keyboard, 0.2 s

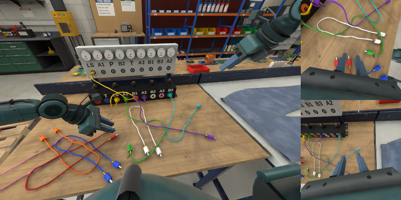R 305 148 394, -20 85 49, 92 -1 39, 32. L -171 369 265, 54 81 23, 39 0 -92, 26. Base. Camera 449, 0 63 77, 100 0 0

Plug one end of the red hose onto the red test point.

L> a19 f4 w13 i1 q11 l1
